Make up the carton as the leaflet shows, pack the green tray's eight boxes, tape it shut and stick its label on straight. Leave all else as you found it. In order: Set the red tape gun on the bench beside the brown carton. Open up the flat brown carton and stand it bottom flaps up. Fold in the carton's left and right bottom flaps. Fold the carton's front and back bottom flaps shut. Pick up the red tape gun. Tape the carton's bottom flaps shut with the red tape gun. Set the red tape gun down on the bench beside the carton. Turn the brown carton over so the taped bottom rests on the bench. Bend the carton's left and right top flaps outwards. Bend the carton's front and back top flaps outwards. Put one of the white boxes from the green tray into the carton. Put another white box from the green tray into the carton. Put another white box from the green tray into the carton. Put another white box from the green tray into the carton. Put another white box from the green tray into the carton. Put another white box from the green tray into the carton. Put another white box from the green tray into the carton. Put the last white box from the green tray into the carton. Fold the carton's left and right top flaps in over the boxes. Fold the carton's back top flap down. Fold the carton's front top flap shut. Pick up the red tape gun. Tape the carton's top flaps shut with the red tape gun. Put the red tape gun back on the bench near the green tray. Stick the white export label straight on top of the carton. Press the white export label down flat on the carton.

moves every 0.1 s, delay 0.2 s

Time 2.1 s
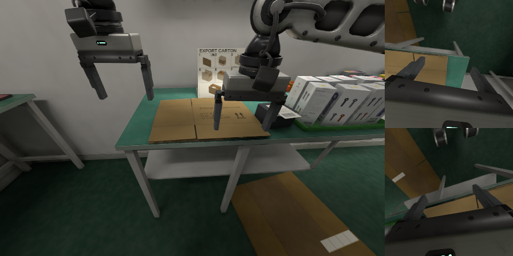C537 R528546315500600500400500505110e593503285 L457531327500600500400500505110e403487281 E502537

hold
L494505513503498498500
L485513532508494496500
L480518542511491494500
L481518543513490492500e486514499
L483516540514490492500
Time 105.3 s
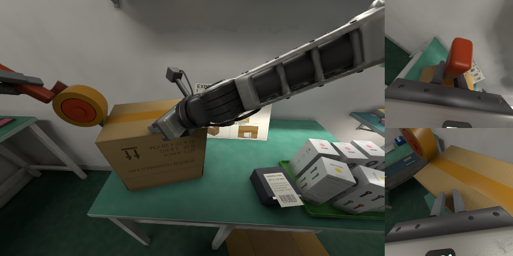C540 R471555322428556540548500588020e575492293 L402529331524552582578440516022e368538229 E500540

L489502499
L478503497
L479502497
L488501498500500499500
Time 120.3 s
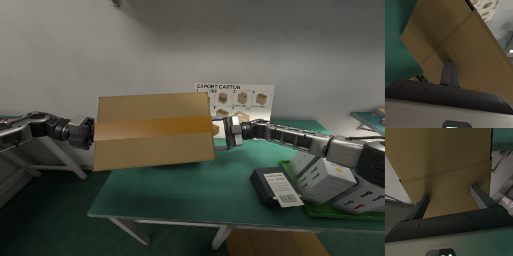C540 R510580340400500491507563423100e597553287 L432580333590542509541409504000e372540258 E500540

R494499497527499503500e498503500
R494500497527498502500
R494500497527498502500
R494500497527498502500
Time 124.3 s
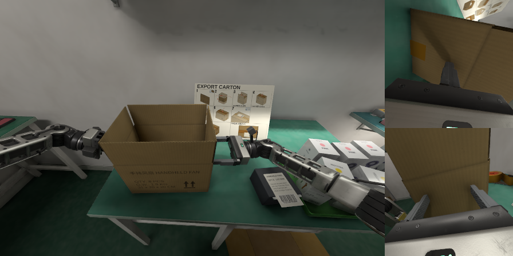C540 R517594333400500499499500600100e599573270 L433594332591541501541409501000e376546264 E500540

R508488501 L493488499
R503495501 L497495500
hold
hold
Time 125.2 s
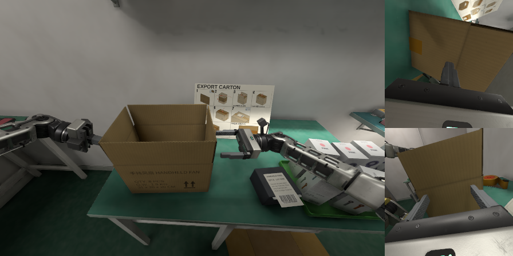C540 R522584333400501500500499600094e606567268 L428583332591542500542409496000e374541262 E500540

R501469496502499492460 L498469501513512507500
R500469496503499491476 L500470499513512507500
R497470496502499490500 L503471498512512507500
R494471496502499489500 L505473498512512508500
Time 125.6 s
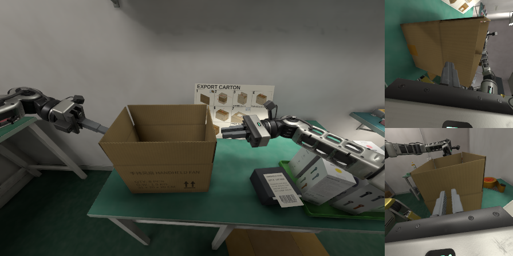C540 R523570331401513498498497600014e611558268 L427568333585553494549418470000e374536264 E500540

R492473497502500488500 L508475498512512508500
R489474498502500486500 L510477497512512507500
R486478499502500484500e495473517 L514479497512512507500
R484482500502500483500e490472521 L516482498511513507500
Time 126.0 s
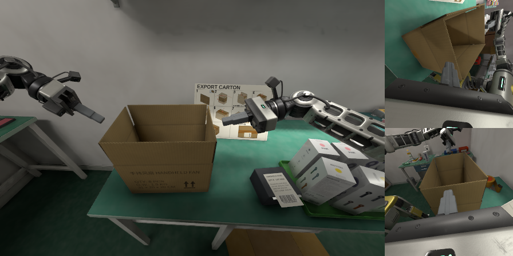C540 R521557330404529498496494600000e613548271 L429556332576564490550432446000e375532267 E500540

R484486502501500482500e486473523 L517486498511513507500e506489511
R484491503500500481500 L517489499511513508500
R485495503500501481500 L516494500511512508500
R486498503500502482500 L514497500511512507500
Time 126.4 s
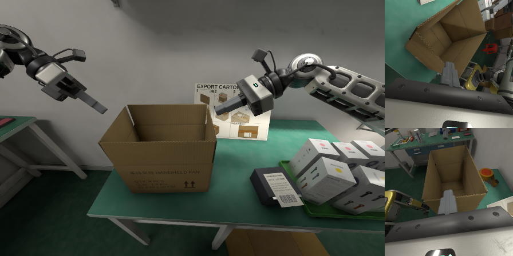C540 R514548330415553499494493600000e609536280 L436548331567574488544449426000e378528271 E500540

R489502503500502482500 L512501500511513508500
R491504503500502483500 L510503501511513508500
R493505502499502484500 L508505501510513508500
R495505502499502485500 L505507501510513508500
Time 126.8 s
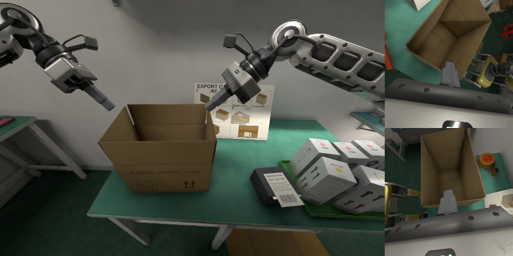C540 R508547331434575500494495600000e600525289 L442546331555583490533468411000e381525276 E500540

R497506501499502485500 L503508502510513509500
R499507500499502486500 L502508502510513509500
R500508500499502487500 L501509502510513509500
R500509500499502488500 L500511502509512508500
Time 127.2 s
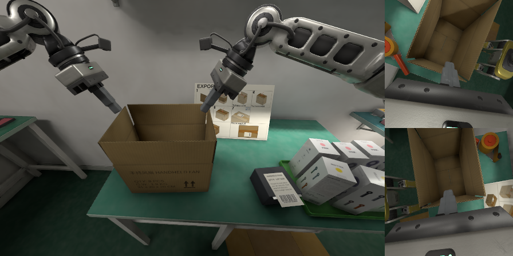C540 R506549332454589500497498600000e591518295 L444549331542591494517486402000e383524279 E500540

R500517500499501493500 L499519501506507505500
R500526500 L500527500
R501532500500500500500 L500531500
R500529500 L500529500
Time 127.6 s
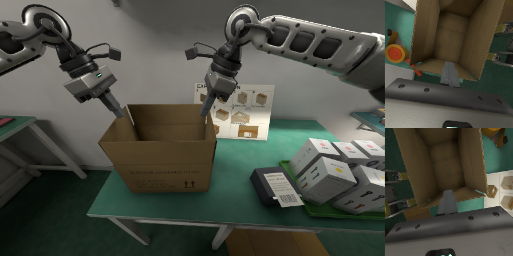C540 R506554332469595500499500600000e585515298 L445555332531595500501500400000e383525279 E500540

R500517500 L500517500
R500505500 L500505500
hold
R500500500
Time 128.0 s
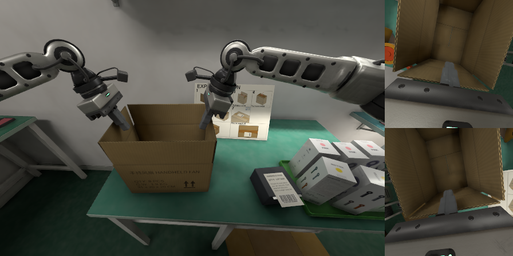C540 R506566332469595500499500600000e586521298 L445566332531595501501500400000e382529278 E500540

R503500500 L497500500
R516497500 L484497500
R529496501e521496488 L471496499
R535501501e525500485 L465501499
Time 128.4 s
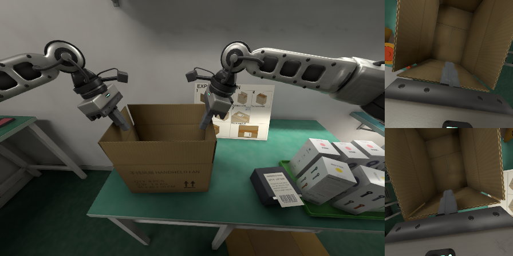C540 R507566332469595500499500600000e586521298 L444566332531595501501500400000e382529278 E500540

R535508501 L464508499
R532517501 L467516500
R529525501 L471525500
R523531501 L477532500e494504489
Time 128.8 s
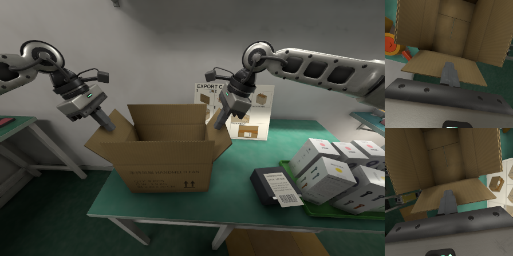C540 R520566333468595500499500600000e596522292 L431567332531595501501500400000e377530271 E500540

R515530500 L485530500
R499503500 L500502500
R485473500 L515473500
R475459498 L525459501
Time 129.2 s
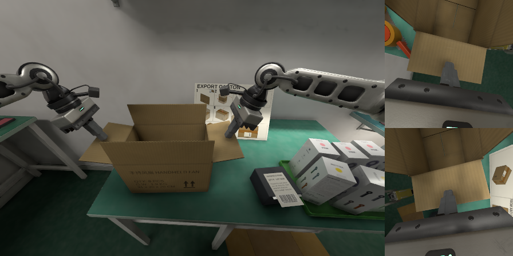C540 R529578333468595500499500600000e603527287 L421578332531595501501500400000e375532266 E500540

R472461496 L529461504
R465471492e478482513 L535471509
R459482486e476484513 L542482514
R456491483 L545491517
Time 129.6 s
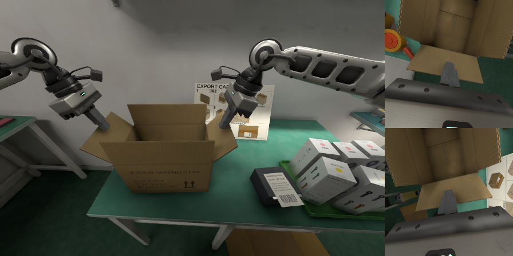C540 R520563332469595500499500600000e596521291 L430563332531595501501500400000e378528272 E500540

R455496482 L545496519
R454497481 L545497520
R454497480 L545497520
R454497480 L546498519
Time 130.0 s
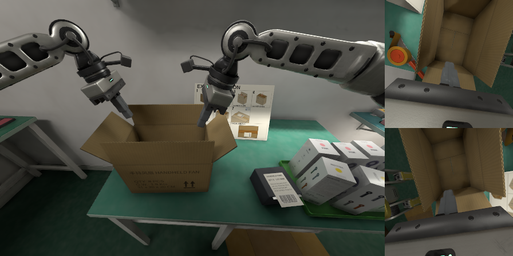C540 R501558325469595500499500600000e584516298 L449558339530595500501500400000e389525285 E500540

R458500482 L543501518
R471515488 L529515513
R486528491 L514527509
R495520479e499504501 L504520521
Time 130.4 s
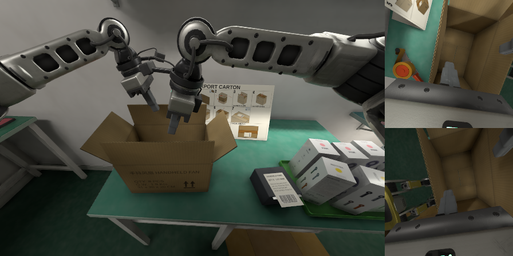C540 R481557317470595500499500600000e568513303 L469558348530595500501500400000e404524297 E500540

R500505464e504494498 L500506536
R502506458e504494498 L499506541
R502515459 L499514541
R501524465 L497523535
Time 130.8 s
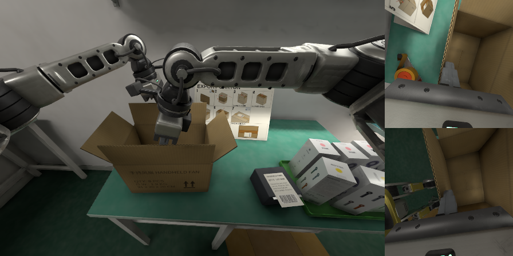C540 R477565307469595500499499600000e567514303 L473565357531595500501499400000e413526302 E500540

R501527472 L497526526
R500521481 L497520518
R500513489 L497513511
R501507494 L498507506
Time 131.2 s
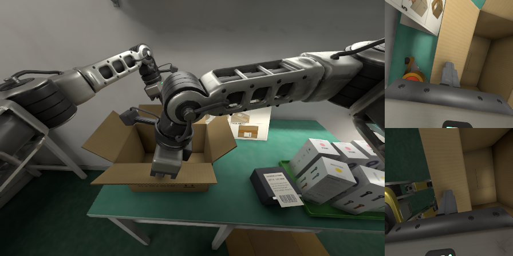C540 R478573294469595502500498600000e566515304 L473574371531595499501498400000e426529306 E500540

hold
hold
hold
E498500
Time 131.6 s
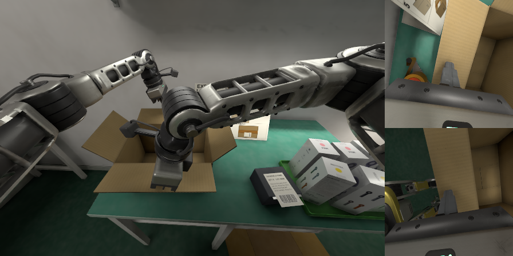C540 R478576291469595501499499600000e565517304 L473577373531595500501499400000e429530307 E500540

R500502499 E481502
E453507
E425512
E412514
E421512
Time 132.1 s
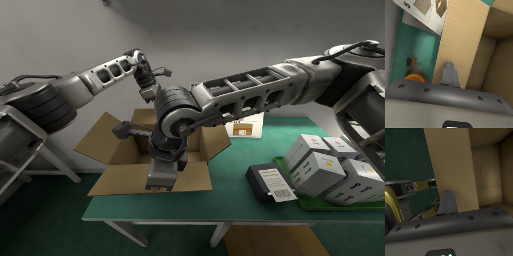C541 R473576290469595498492499600000e560516309 L463576371531595502509500400000e423530301 E496541

E448508
hold
hold
hold
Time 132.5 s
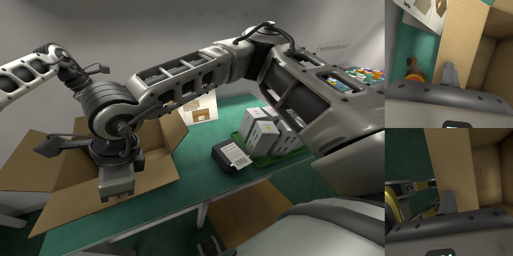C544 R455575279471595488459499591000e530515326 L418575352528595512541500409000e404529274 E476544

hold
hold
hold
R497481507 L502481493
R493461515 L506460486
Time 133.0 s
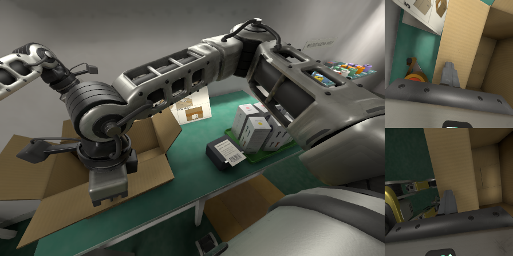C544 R453575278472595487456499590000e526515327 L414575350528595513544500410000e402529271 E474544

R491453519 L508452482
R494454519500500499540 L508454482500500499500
R509463526503501495540 L503465483502501493500
R527476532505501492540 L497477483505501488500
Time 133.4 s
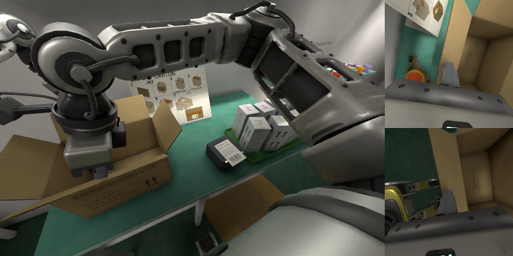C544 R450559284472595487456500590000e528510326 L416559344527595514545500410000e398523266 E474544

R537488535504501492540 L491487482505500488500
R542496535503501494540e540498504 L489491482505500490500e478505474
R544500534503501496517 L487494482504500491500
R544502533502501496500 L485497481503500492500
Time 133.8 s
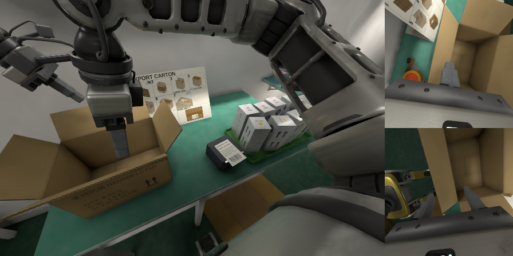C544 R463549297482598492457500590080e538505327 L414549336541589520544499410000e389522258 E474544

R543504532501501496500 L485499481503500493500
R544505532501501497500 L485499481503500494500
R545505531502500498500 L485500481502500494500
R544505531502500498500e541509490 L485500481502500495500
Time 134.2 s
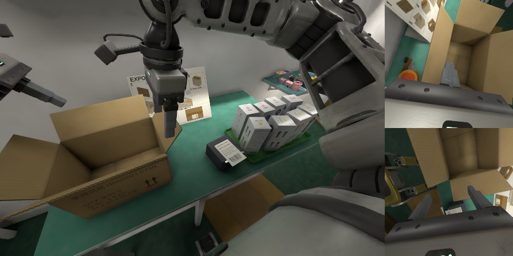C544 R483550312487599495459499591088e557507327 L408548327551582525544499410000e381525247 E474544

R543506531501501497500e538508488 L484501481502500495500
R544506531501501497500 L484502481502500495500
R544506531 L485503481502500496500
R544506531501500498500 L485502481502500496500
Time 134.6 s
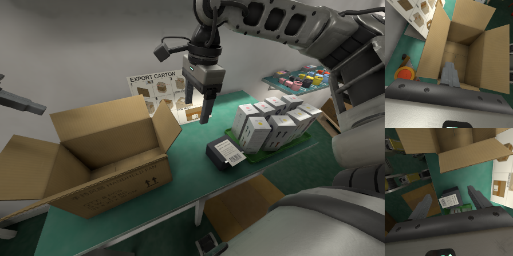C544 R502553326490599497459499591088e576512323 L400548319558577528544499410000e376528237 E474544

R545505530 L485503481502500496500
R544506530501501498500 L485504481502499496500
R544507530501501498500 L486504481502499496500
R544507529501500498500 L486504480502500496500
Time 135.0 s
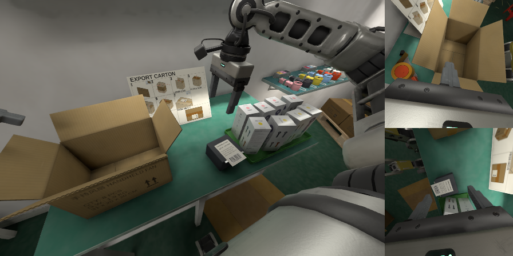C544 R523555339492600498459499591088e591518316 L394549311562572530545499411000e373531227 E474544

R544507529501500498500 L485505480501500497500
R544508530501501498500e512501488 L485505480501500497500
R545509529e510501490 L486505480502500497500
R544509529501500498500 L485506479502499497500
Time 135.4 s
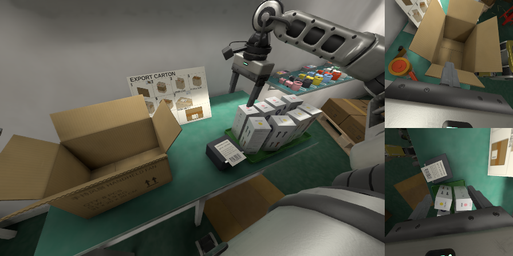C544 R542559352494600498460499592088e599522309 L387551302566568533545499411000e372533218 E474544

R544511528 L485507478502499497500
R544513528501501498500 L484509477502500496500
R543516528501501498500 L483509475502500496500
R541519527501500498500 L482510474501499497500
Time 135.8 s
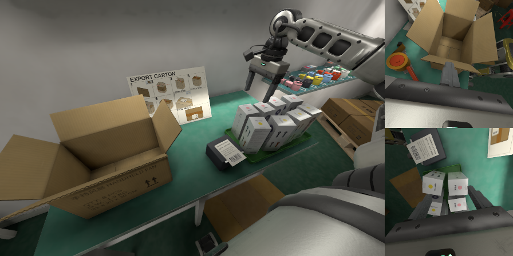C544 R563563364496600499461500592088e602523306 L380554292569563536546500411000e371534209 E474544

R536523523501500498500 L481512474501499497500
R528524519501501498500 L481512476502500497500
R518518512 L486509483
R509510507 L493505490
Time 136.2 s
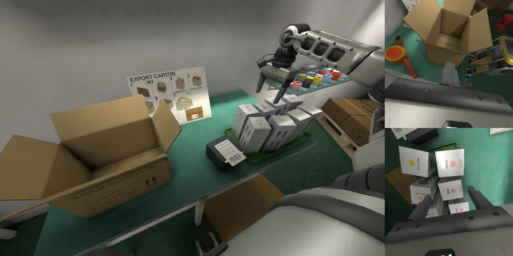C544 R580572375499600499461500592088e602525306 L372559281572559538547500412000e372534201 E474544

R504504503 L497502496500500500500
hold
hold
hold
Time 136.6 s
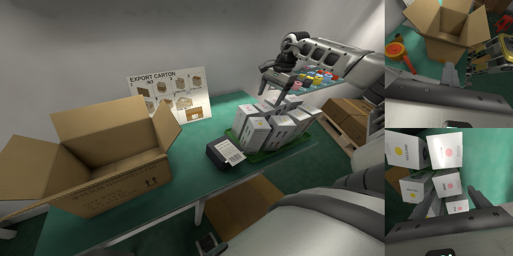C544 R584576378500600500462500592088e601526307 L369561277572558539547500412000e372534198 E474544

hold
R497513499500501500500
R496525497500502500500
R497529498
R499525499
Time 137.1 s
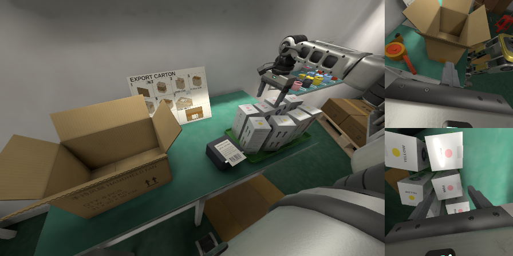C544 R583580377500600500463500593088e601527307 L369561277572558538547500412000e372534198 E474544

R500517500
R500509500
hold
hold
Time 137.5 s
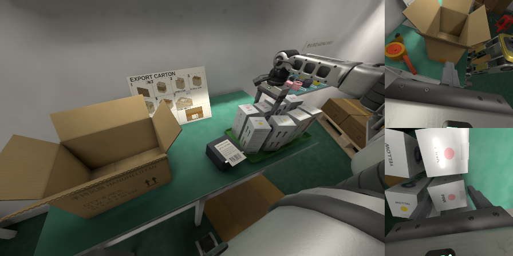C544 R583589377500600500464500593088e601529307 L369561277572558538547500412000e372534198 E474544

R500500500500500500497
R500500500500500500496
hold
R500500500500500500497
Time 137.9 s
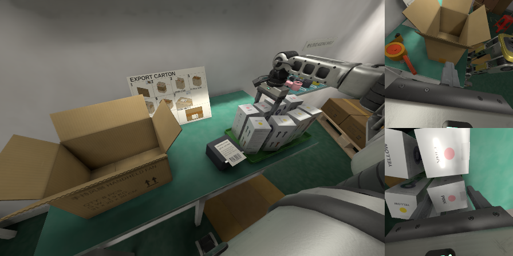C544 R583590377500600500463500593084e601529307 L369561277572558538547500412000e372534198 E474544

hold
R500500501500500500497
hold
R500500500500500500497
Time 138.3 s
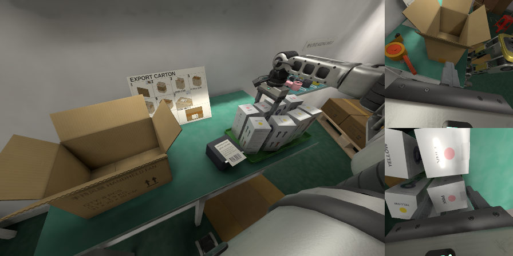C544 R583590377500600500463500593078e601529307 L369561277572558538547500412000e372534198 E474544

hold
R500500500500500500497
hold
hold
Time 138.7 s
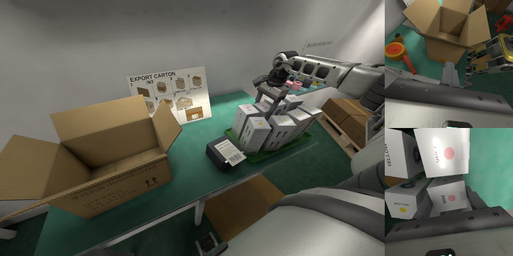C544 R583590377500600500463500593073e601529307 L369561277572558538547500412000e372534198 E474544

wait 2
R500477500
R500454500
R500444499e498484501 L500500499
R500445500e496484503
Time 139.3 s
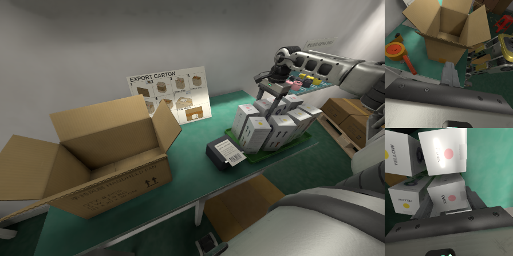C544 R583583377500600500463500593073e601528307 L369561277572558538547500412000e372534198 E474544

R500446500
R499447500
R500446500
R497447499501500500500
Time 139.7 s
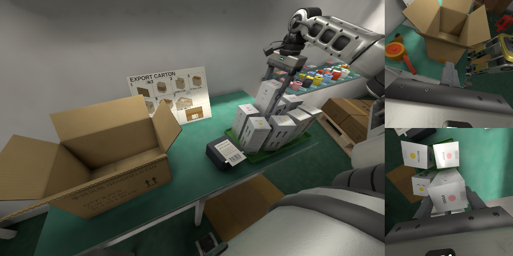C544 R583559377500600500463500593073e600522308 L369561277572558538547500412000e372534198 E474544

R483454497503499503500
R468461494505498506500
R459468490505498506500
R455473487504498505500e496490501
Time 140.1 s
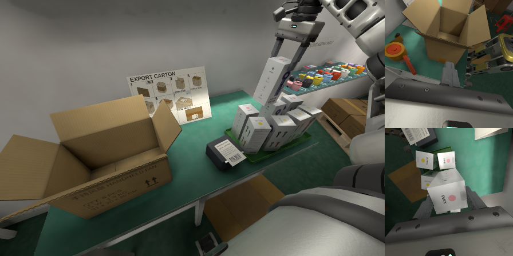C544 R578537376497600503463496593073e595515311 L369561277572558538547500412000e372534198 E474544

R453478485503498504500e495490501
R452481484503499503500e494488501
R452484483502499502500e492487502
R452486482502499502500e489486504
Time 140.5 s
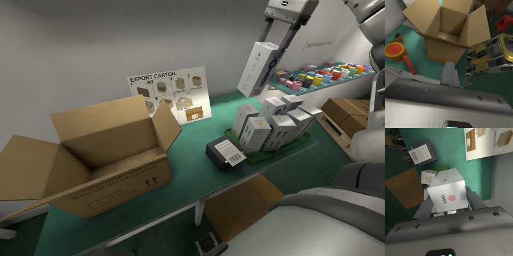C544 R558526370490599509460488591073e593511312 L369561277572558538547500412000e372534198 E474544

R451487482501499502500e486484504
R451487482501499501500e483483505
R451488482501499501500e480485507
R451490482e476486508
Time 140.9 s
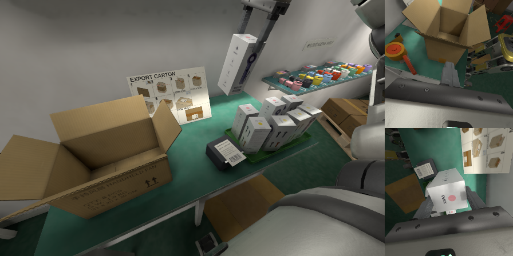C544 R536520362487599511460485590073e588505313 L369561277572558538547500412000e372534198 E474544

R451491482e473486508
R451491482500499500500e471486507
R451493482e468486507
R451494482499499500500e465486505
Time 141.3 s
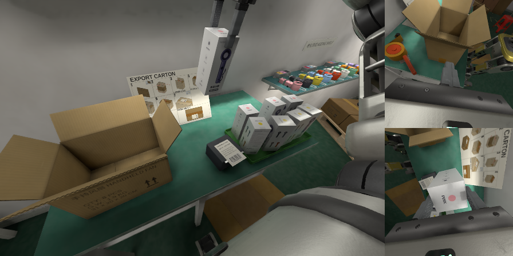C544 R514516354487598512459484590073e578498317 L369561277572558538547500412000e372534198 E474544

R451496482499499499500
R450498482499499498500
R450501483499500498500
R451504484498500498500
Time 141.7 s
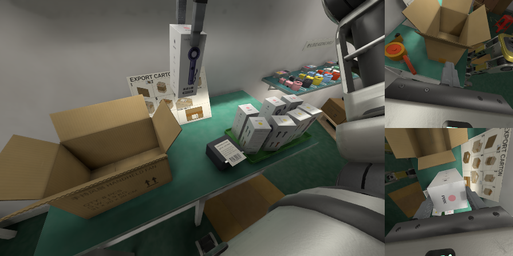C544 R492513347488599510457486589073e562492319 L369561277572558538547500412000e372534198 E474544

R452508484498500498500
R453514485497499497500
R456522487497499496500
R460529489497500496500
